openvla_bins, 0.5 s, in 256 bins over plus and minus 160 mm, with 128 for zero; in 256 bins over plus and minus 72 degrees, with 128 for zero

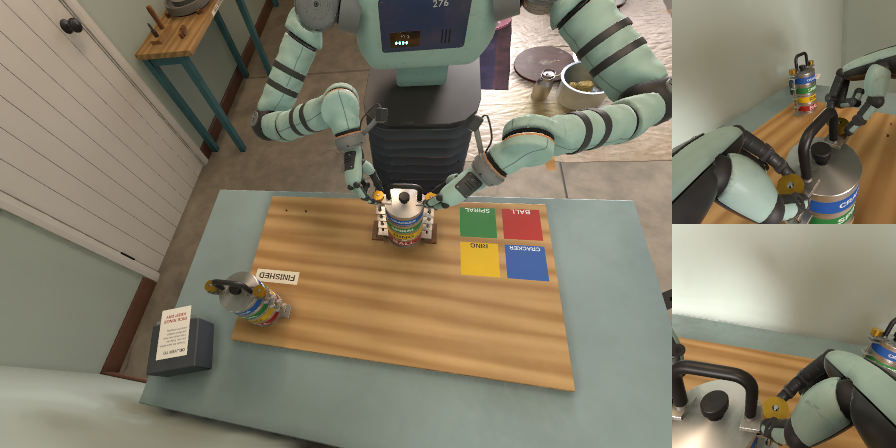R 90 -64 706, 66 56 50, -44 83 -35, 8, tips 12 25 104, 13 55 105, 6 37 53. L 201 -55 678, -27 11 96, 63 -74 26, 8, tips 14 -25 104, 15 -53 105, 5 -38 53. Base. Camera 775, -19 -47 -86

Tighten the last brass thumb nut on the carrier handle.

128 127 127 131 137 144 0 128 128 128 128 128 128 128 128 128 128 128 126 131 136 143 0 128 128 128 128 128 128 128 128 128 128 128 128
